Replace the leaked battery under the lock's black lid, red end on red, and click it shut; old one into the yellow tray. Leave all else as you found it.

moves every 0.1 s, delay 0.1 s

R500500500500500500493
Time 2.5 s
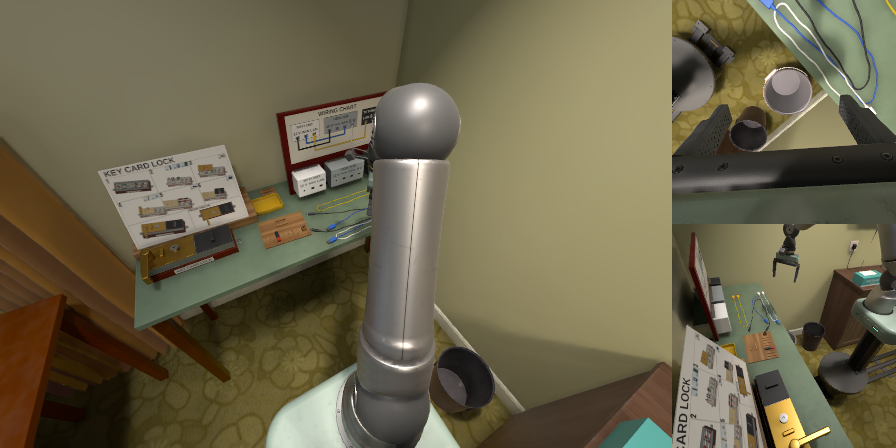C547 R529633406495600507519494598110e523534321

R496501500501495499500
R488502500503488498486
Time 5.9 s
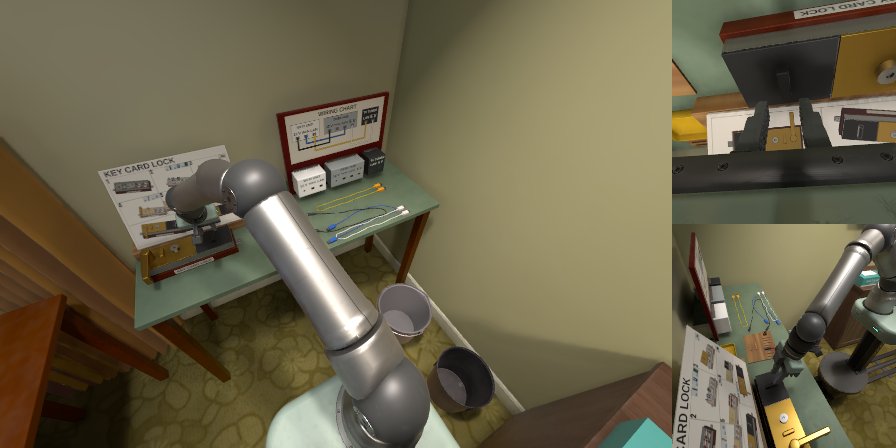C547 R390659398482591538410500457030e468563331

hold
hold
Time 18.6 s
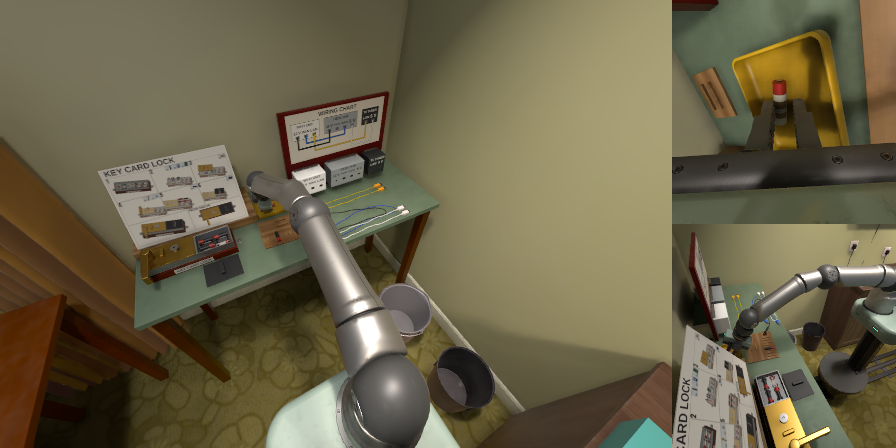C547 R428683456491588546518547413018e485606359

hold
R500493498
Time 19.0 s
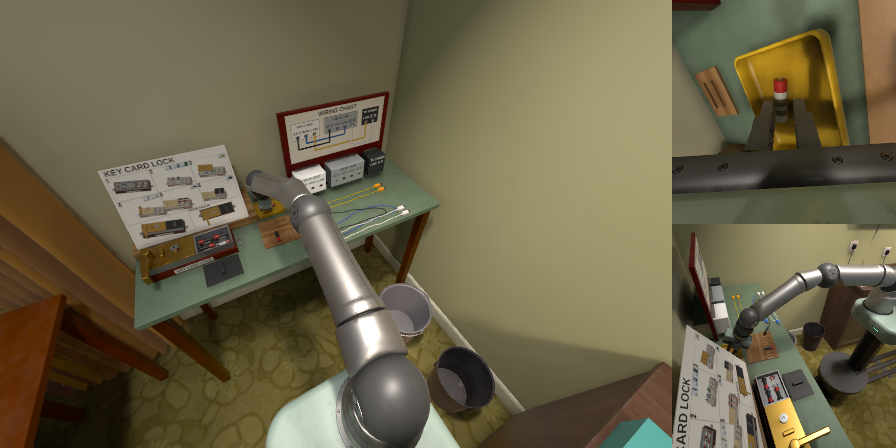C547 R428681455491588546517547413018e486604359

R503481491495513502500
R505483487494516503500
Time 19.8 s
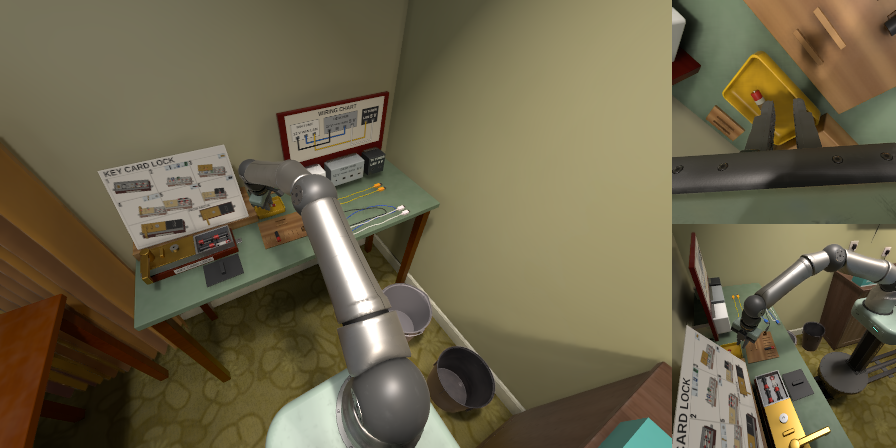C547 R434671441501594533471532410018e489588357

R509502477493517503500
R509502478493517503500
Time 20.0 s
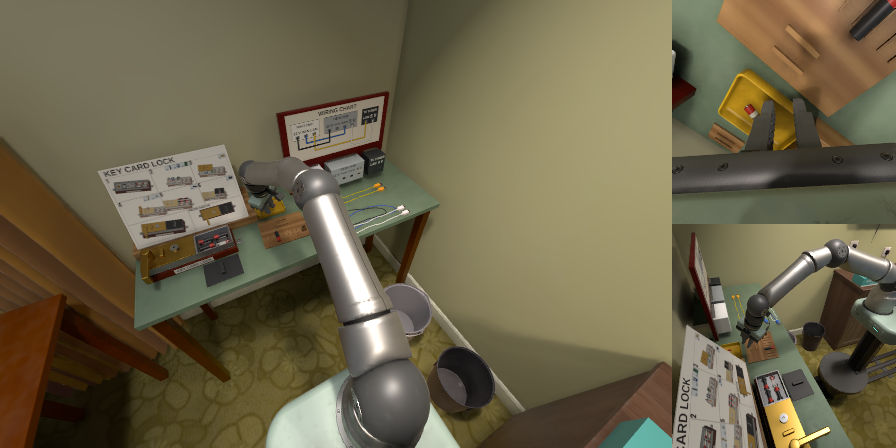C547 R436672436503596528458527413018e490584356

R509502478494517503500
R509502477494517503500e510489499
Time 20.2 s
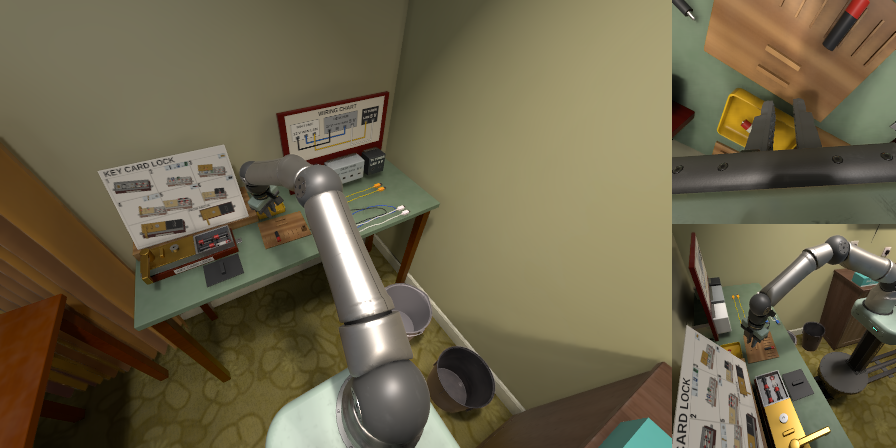C547 R438672431504597523446522418018e492582355

R509502478494517503500
R509502478493517503500
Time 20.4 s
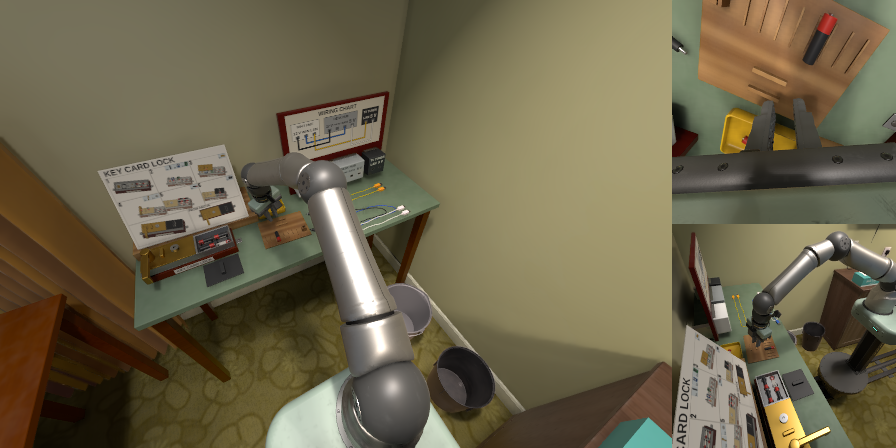C547 R440673425505598518435517426018e494579355

R508502478493517504500
R508504478494517504500
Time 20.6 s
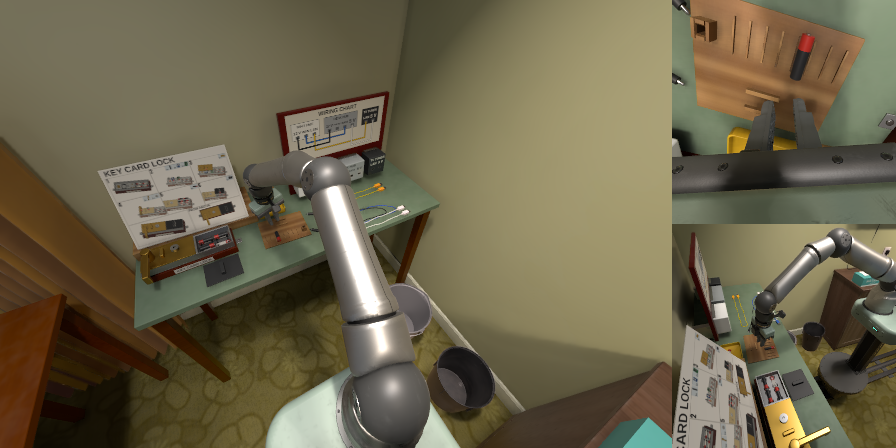C547 R442673420504599512426511434018e496576355

R507505479494517503500
R505508483493517503500
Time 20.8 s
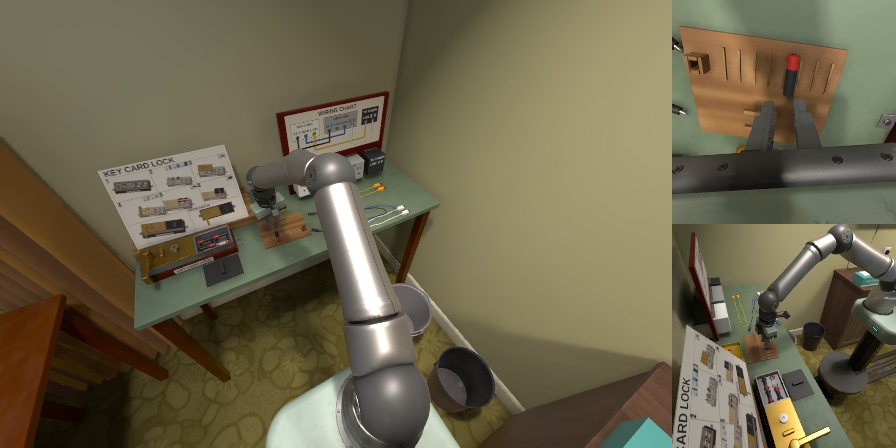C547 R443674416502600508417506444018e498574354

R504510490494516503500
R502507495496510501500
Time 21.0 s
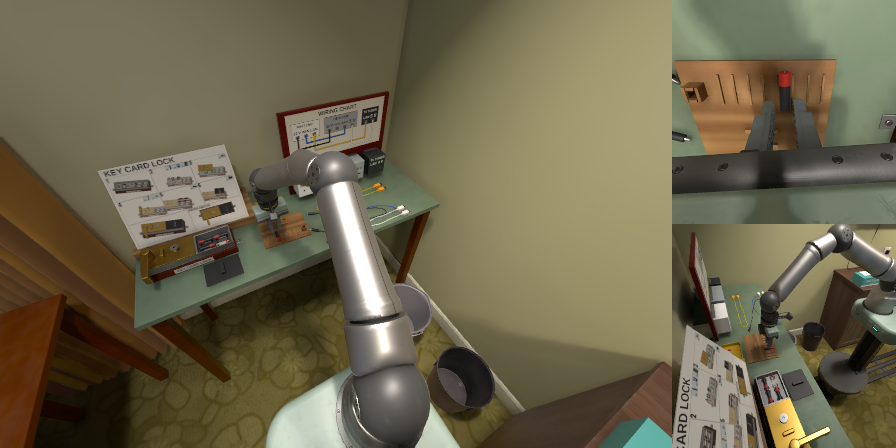C547 R445676412501600502410502456018e499573354

hold
hold
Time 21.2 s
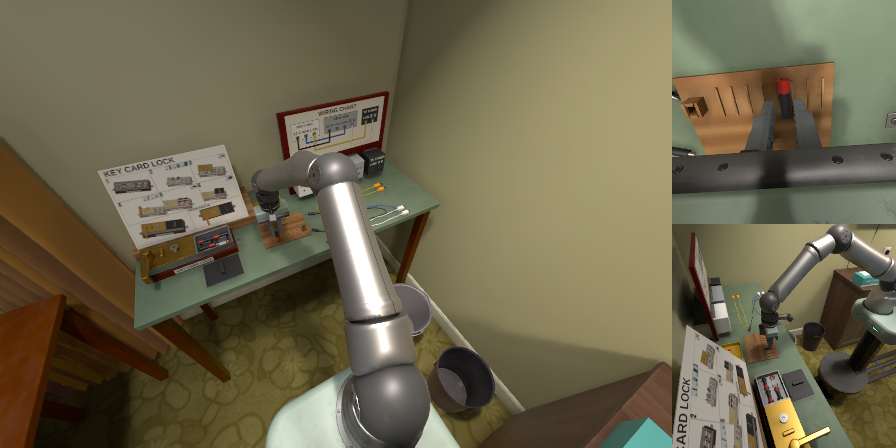C547 R445677411500600500408500461018e499574354

hold
R499509501500499500500
R499517501500498501500
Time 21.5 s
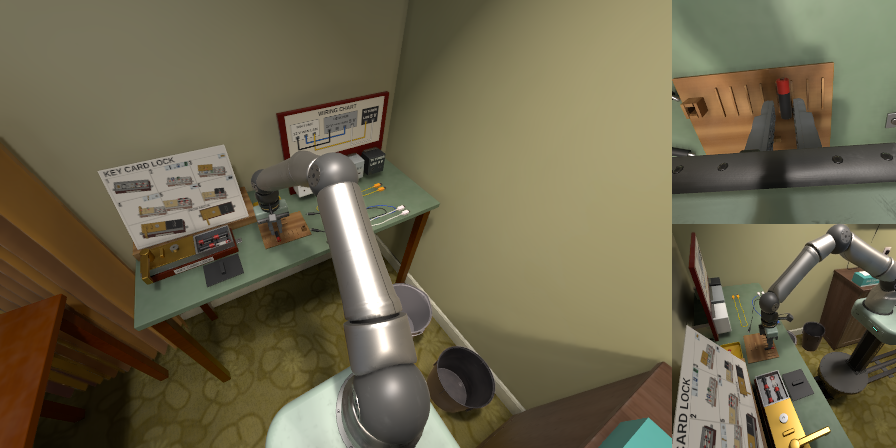C547 R445677411500600500408500461018e499574354

R499517500
R500511500
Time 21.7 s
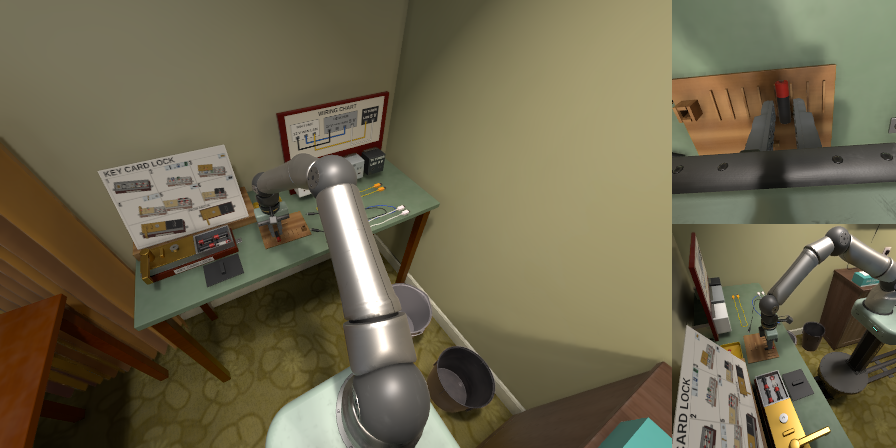C547 R444681412500600500408500460018e499576355

R500506500
hold
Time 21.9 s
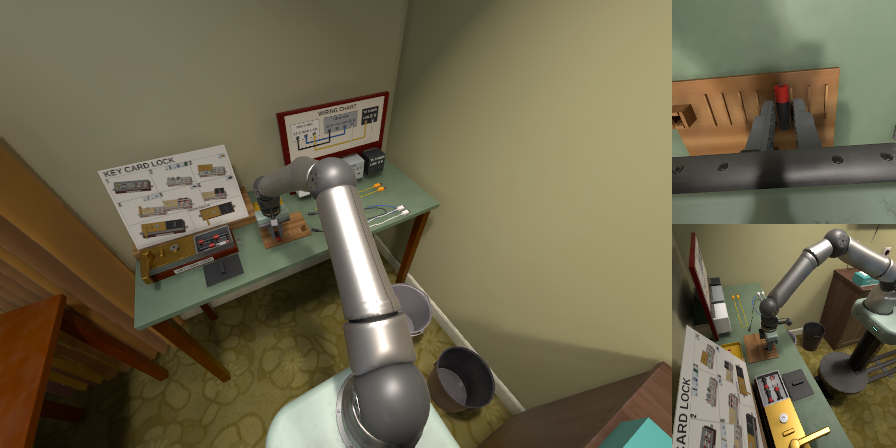C547 R444684412499600500409499459018e498578356

R500501500500500500482
hold
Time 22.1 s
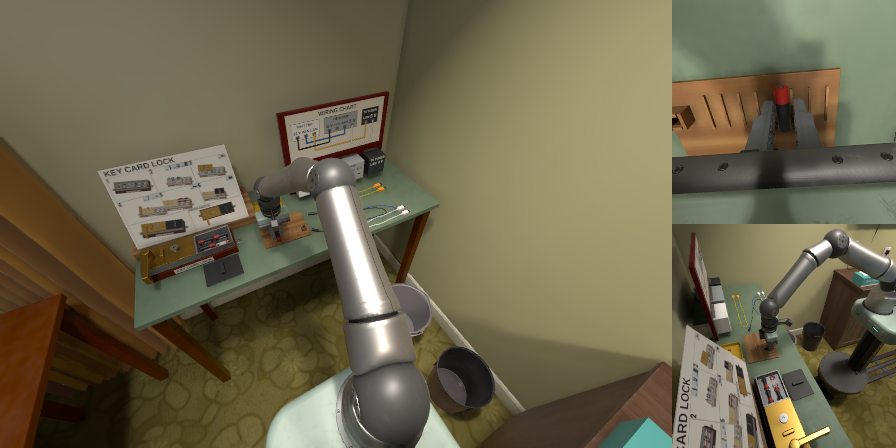C547 R444684412499600500409499459018e498578356

R500501500
hold
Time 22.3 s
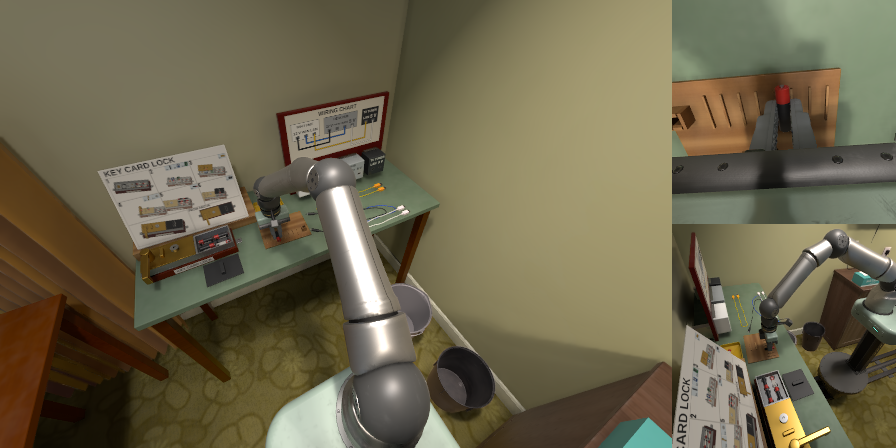C547 R444684412499600500409499459012e498578356

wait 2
R500496500
R500490500500499500500
R497483499500492500500
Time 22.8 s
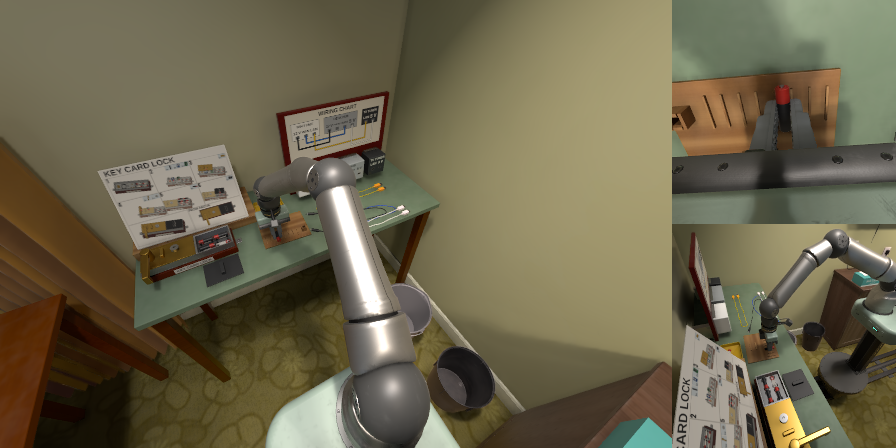C547 R444683412499600500409499459012e499577355

R493480498500485499500e504494498
R489480497501482499500
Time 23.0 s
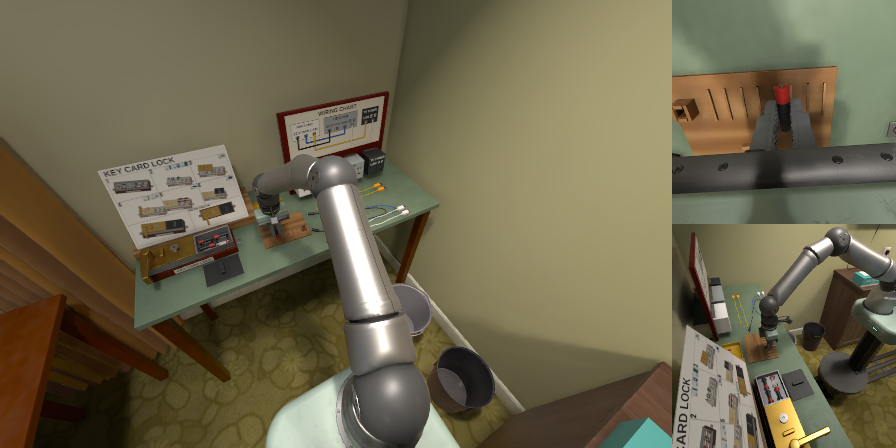C547 R444680411499600500411499455012e499576355

R485482497500481500500
R482485495500481500500
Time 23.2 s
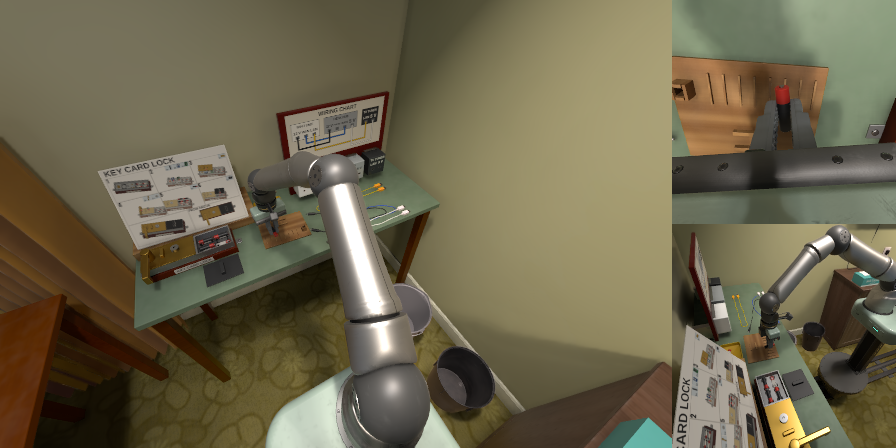C547 R442675411500600500418500443012e499575355

R481488495500481500500
R480489495500481500500
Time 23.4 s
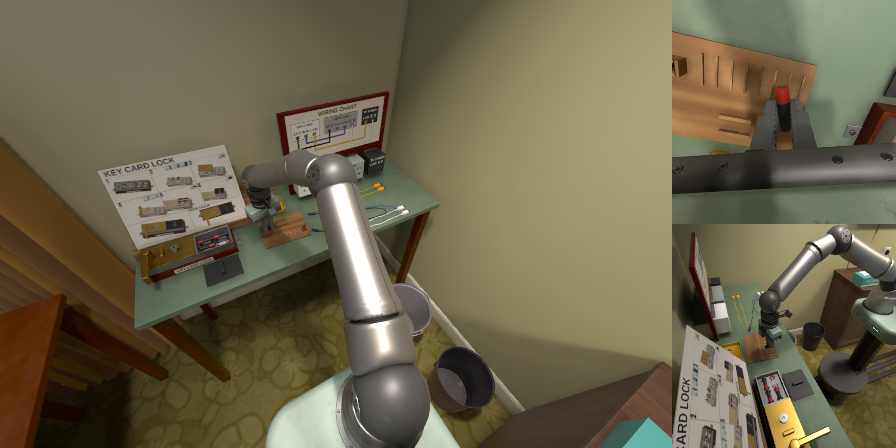C547 R438672410500600500428500431012e498575354

R479491495500481500500
R479493494500481500500
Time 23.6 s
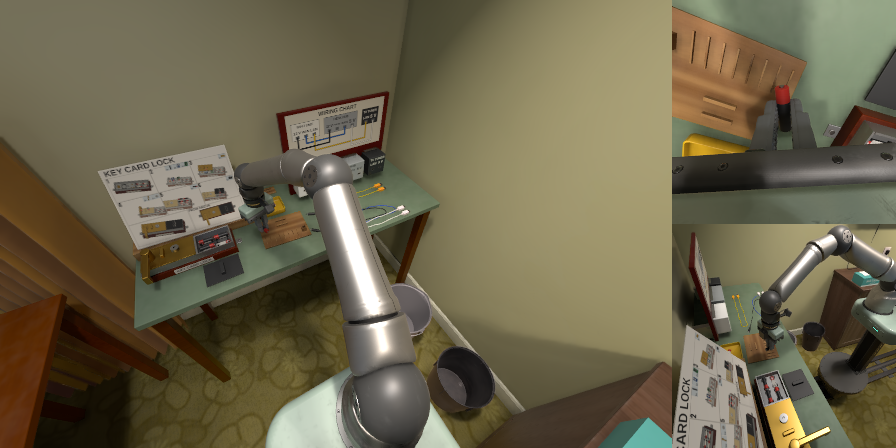C547 R432669409500600500442500419012e495575354

R478494494500481500500
R478497494500481500500
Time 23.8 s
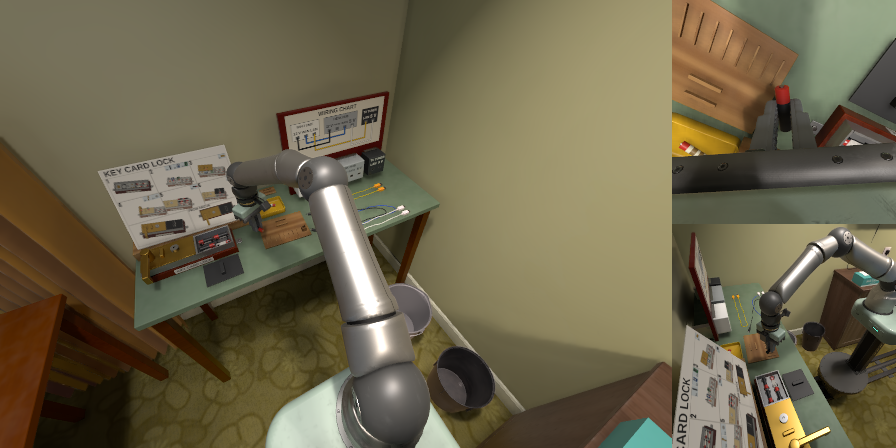C547 R428667407500600500451500413012e494576354

R477498494500481500500
R477499494501481500500
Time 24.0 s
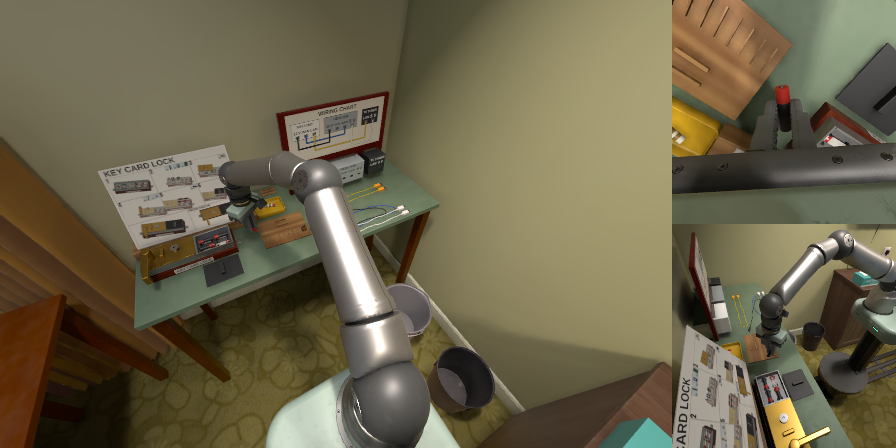C547 R423667406500600500465500406012e491578353

R478500493500481500500
R478501494500482500500
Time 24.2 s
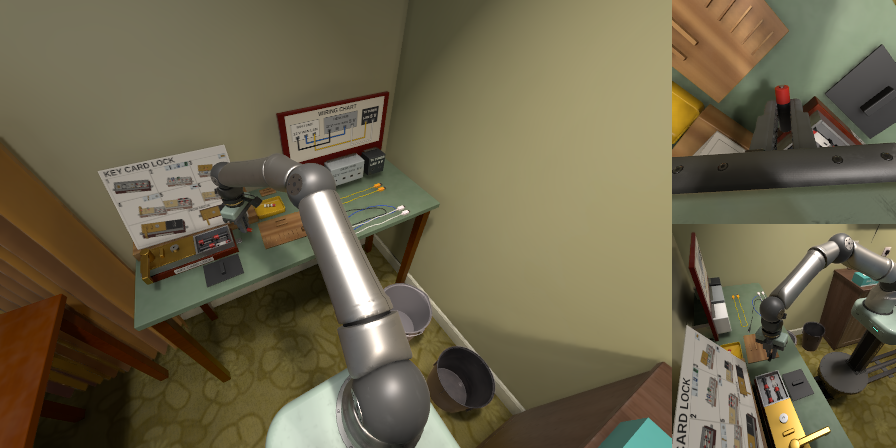C547 R417666404500600501483501401012e486581353

R477501494500482501500
R477501494500481500500
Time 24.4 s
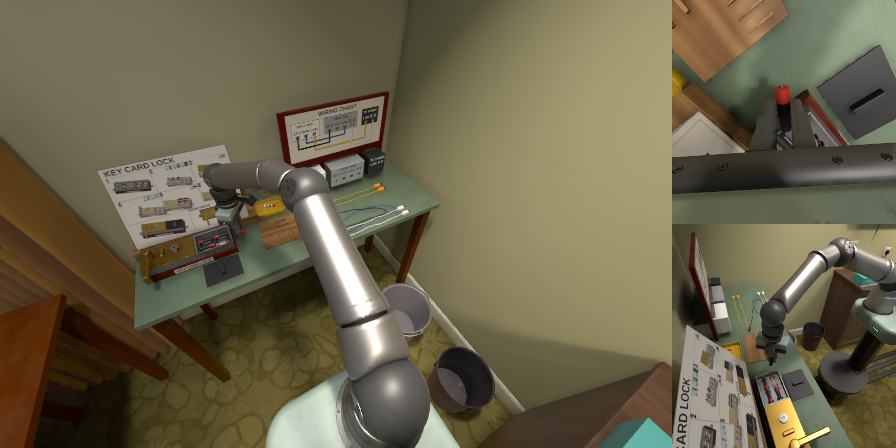C547 R413666403500600500493500400012e484582352

R478501495501481500500
R477502494501481500500
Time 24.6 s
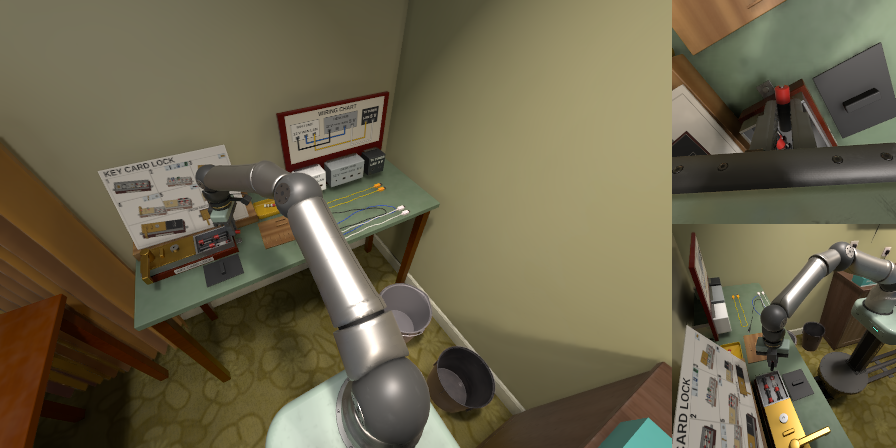C547 R408667402500600500508500400012e480585352

R478503494500481500500
R483507495500481500500
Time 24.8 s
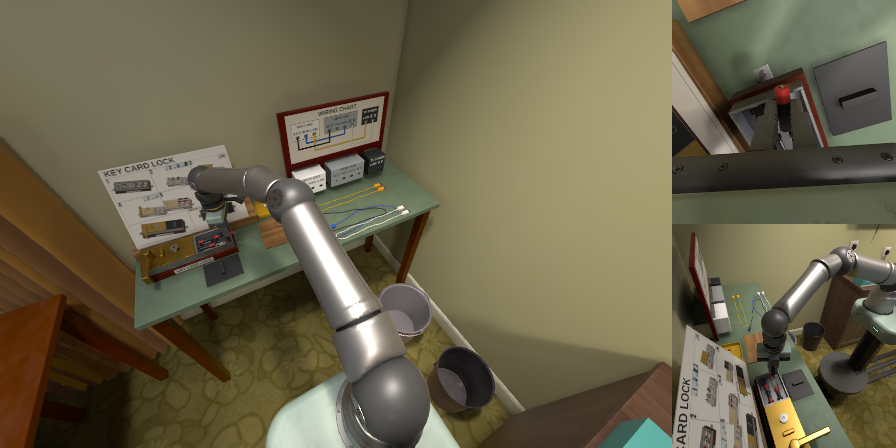C547 R403667401500600501523501403012e476588351

R489509497500483500500
R495506499500490500500e497510501
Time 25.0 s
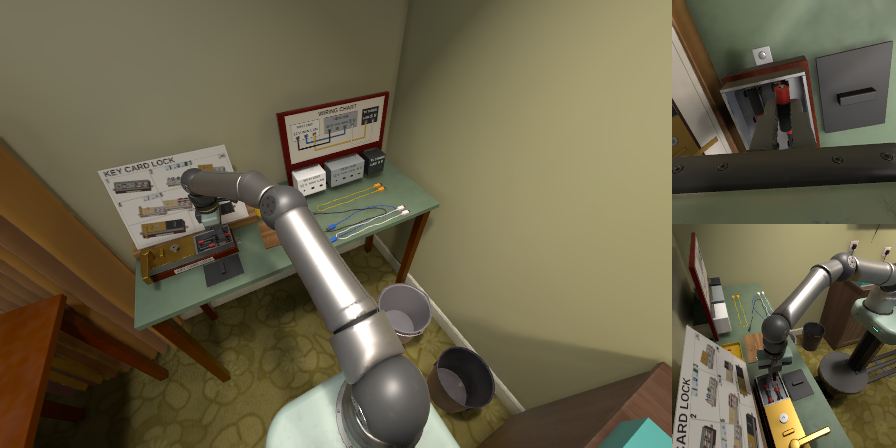C547 R399669400500600501537501407012e473591350

hold
hold
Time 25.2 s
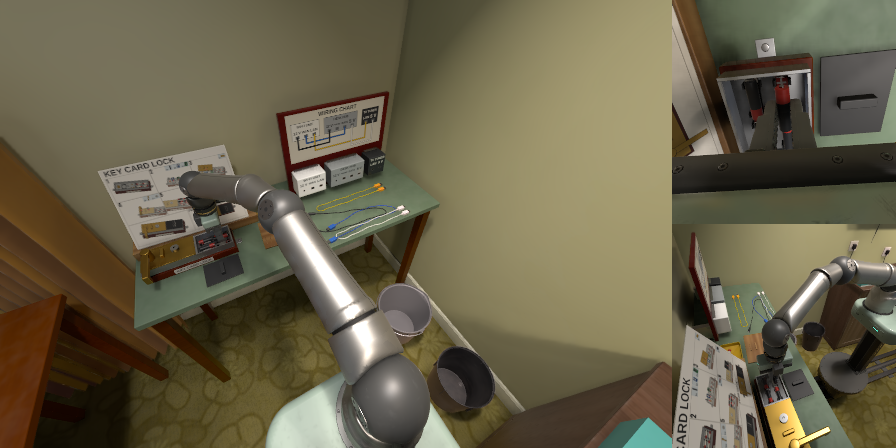C547 R398670399500600501546500411012e472593350

hold
R499506500500499500500
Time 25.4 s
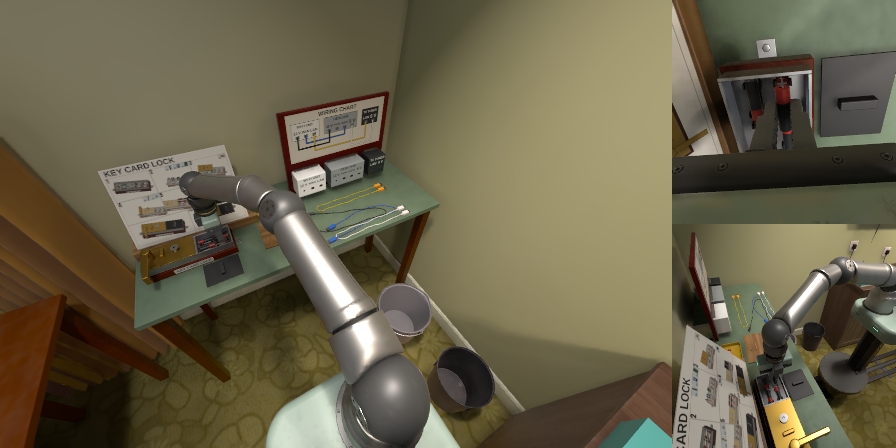C547 R398670399500600501546501411012e472594350

R500513500
R500514500
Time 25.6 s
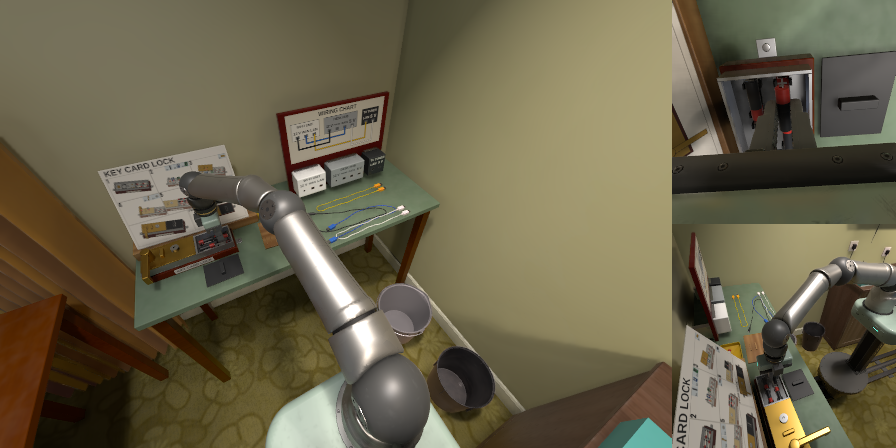C547 R398671399500600501546501411012e471594350

R500512500
R500510500
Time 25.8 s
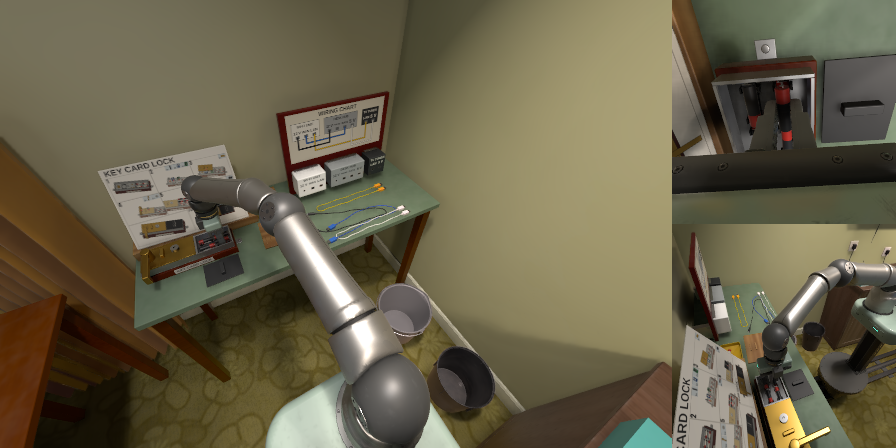C547 R398674399500600501546501411012e471596350

R500511500
R500513500
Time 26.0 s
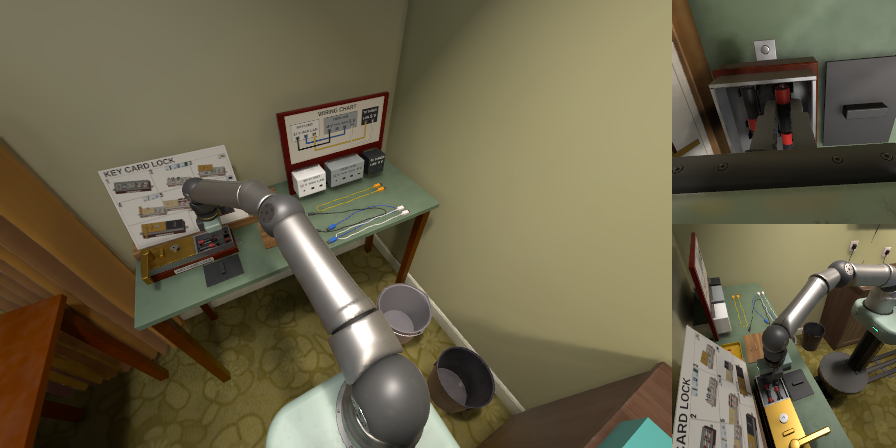C547 R398676400500600501546501411012e471597350

R500513500
R500514500
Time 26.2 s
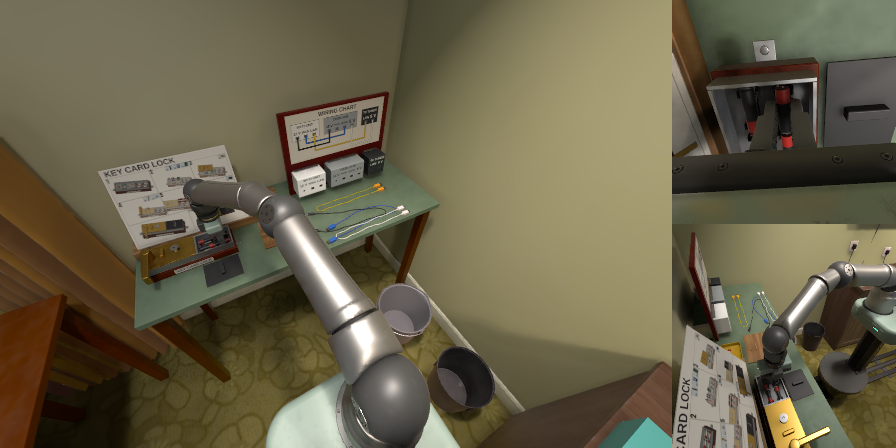C546 R397677400500600501546501411012e470597350

hold
hold
R500508500
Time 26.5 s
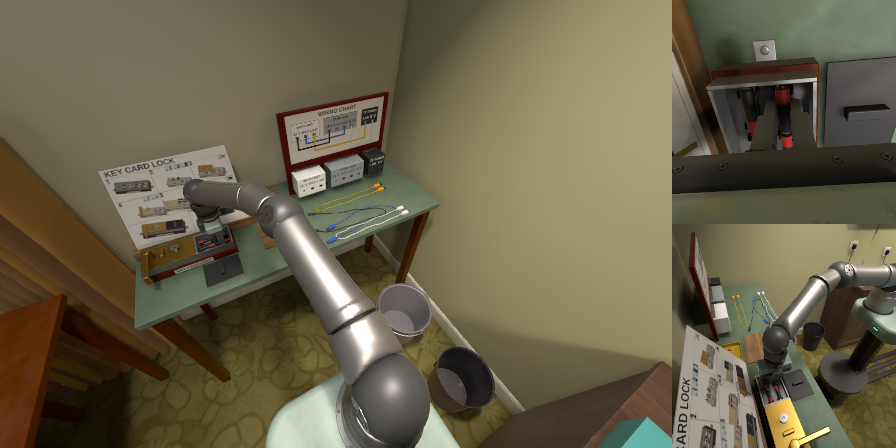C546 R397677400500600501546501411012e470598351

R500503500
R500501500
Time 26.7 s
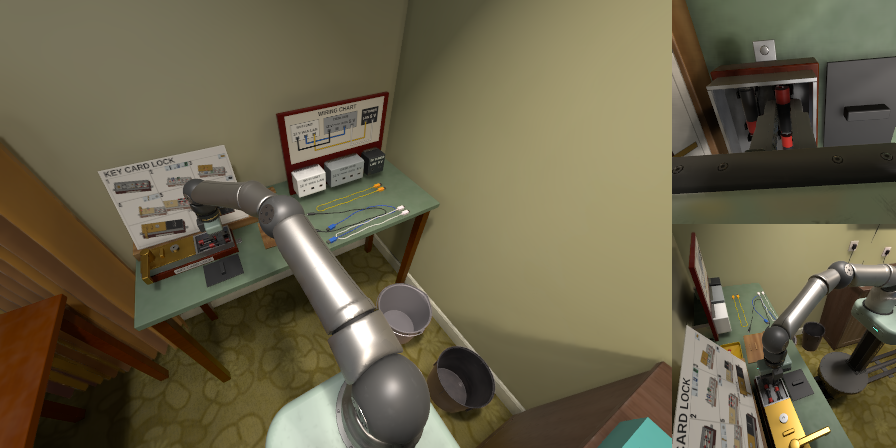C547 R397677400500600501546501411012e471597350

R499499500
hold
hold
